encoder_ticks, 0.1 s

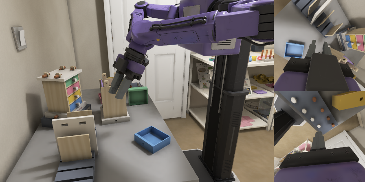R joints 105 45 55 125 62 88 -11, 365 -178 118, -8 -15 -98, 88 -48 0, 0. L joints 83 79 88 124 36 79 -113, 509 326 189, 48 7 -87, 55 -80 24, 27. Torso joints 791. Base. Camera 520 936 428, -12 -92 -36, -99 14 -3
3247,2562,2679,3469,2759,3054,1925,0,2991,2946,3048,3455,2458,2951,763,27,791,0,0,2048

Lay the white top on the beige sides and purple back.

3247,2561,2679,3469,2758,3054,1925,0,2956,3021,3008,3472,2374,2806,725,27,791,0,0,2048
